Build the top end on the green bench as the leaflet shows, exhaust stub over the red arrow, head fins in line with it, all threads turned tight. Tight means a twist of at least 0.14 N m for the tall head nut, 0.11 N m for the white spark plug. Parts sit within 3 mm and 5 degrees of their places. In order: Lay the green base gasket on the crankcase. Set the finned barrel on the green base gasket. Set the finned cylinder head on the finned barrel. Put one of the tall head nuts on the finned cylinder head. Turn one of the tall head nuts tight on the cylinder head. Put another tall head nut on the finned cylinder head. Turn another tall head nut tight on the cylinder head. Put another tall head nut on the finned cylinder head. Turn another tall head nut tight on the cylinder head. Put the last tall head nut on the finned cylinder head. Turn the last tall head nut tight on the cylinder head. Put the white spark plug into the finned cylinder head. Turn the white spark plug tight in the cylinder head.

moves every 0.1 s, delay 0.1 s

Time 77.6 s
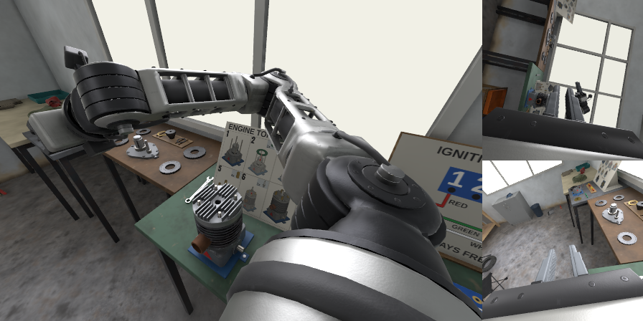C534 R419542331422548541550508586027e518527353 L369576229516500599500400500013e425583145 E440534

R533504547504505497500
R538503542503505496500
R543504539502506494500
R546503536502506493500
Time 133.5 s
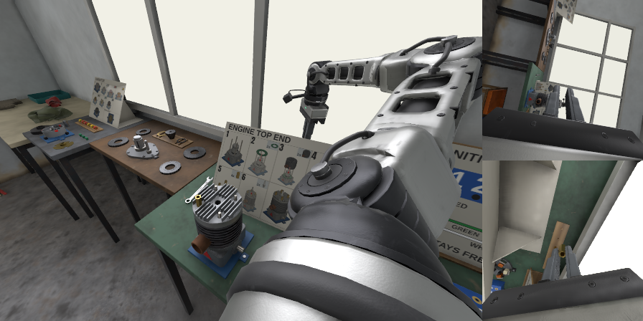C534 R556575398502600506495494600012e576512326 L369576229516500599500400500013e425583145 E440534

R478461480518474491500
R476465479516473490500
R474471480514472489500
R473477480512471488500
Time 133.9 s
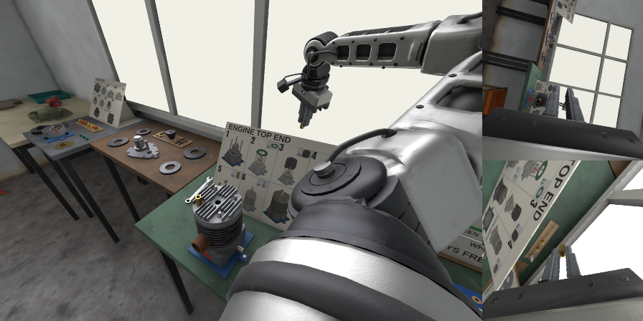C534 R547558390508594533458473587012e582503312 L369576230516500599500400500013e425583145 E440534

R472485482510470488500e506500487
R471493484507470487500e508513498
R470500486505469486500e505514505
R469506487503469486500
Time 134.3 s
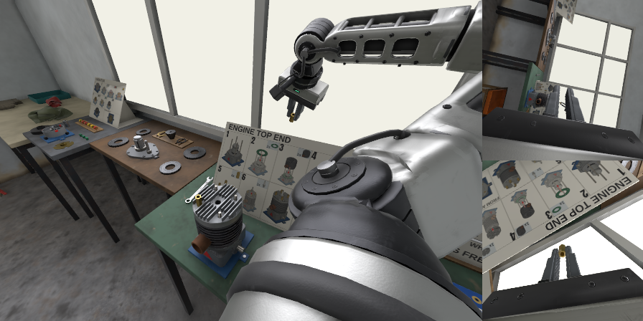C534 R535550383506586550421474555012e585503306 L369576230516500599500400500013e425583145 E440534

R467509486501469487500
R465511485498469487500
R464513484495469487500
R464514481493469488500
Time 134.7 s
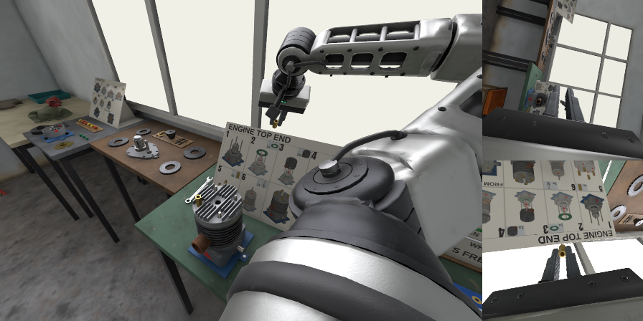C534 R521554377499585553401491513012e583504310 L369576230516500599500400500013e425583145 E440534

R464514476491470489500
R466513470489470489500
R469513464487470490500
R473512458485472491500
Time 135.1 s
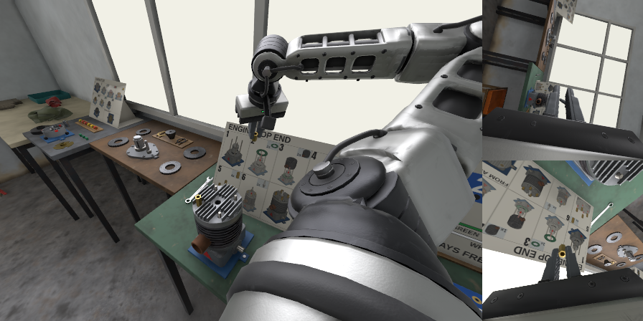C534 R506559366494592540406507468012e578506321 L369576229516500599500400500013e425583145 E440534

R479511452484474491500
R486510449484476491500e484517523
R491508453485480493500e484520521
R494507461487484494500e486517518
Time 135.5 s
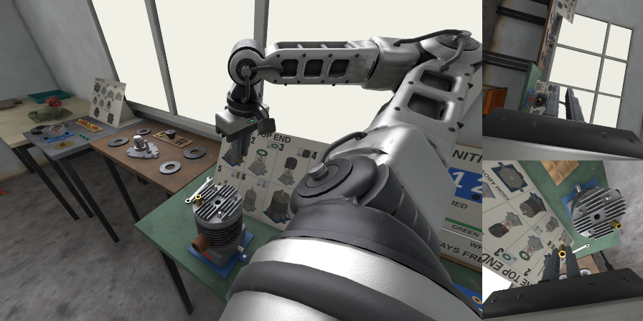C534 R497564347495599516427507432012e571512331 L369576229516500599500400500013e425583145 E440534

R496509472491489496500
R497512482494493498500
R499513491
R500513497
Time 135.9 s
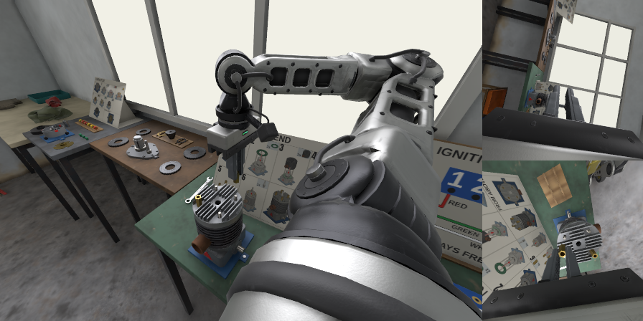C534 R495568334500600501440501420012e567518337 L369576229516500599500400500013e425583145 E440534

R500508500500500500500
hold
hold
hold
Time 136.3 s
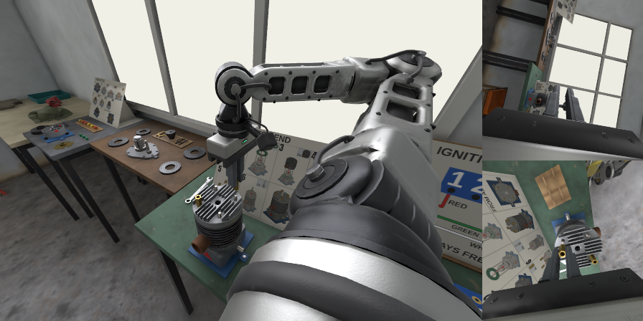C534 R495572333500600500441500419012e567518337 L369576229516500599500400500013e425583145 E440534

R500501500
R500504500
R500506500
R500506501
R499506501
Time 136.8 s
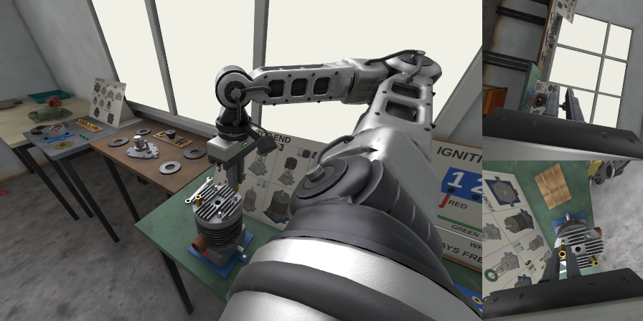C534 R495573333500600500441500419012e567518337 L369576229516500599500400500013e425583145 E440534

R499505500
R499505500
R500506500
R500506500
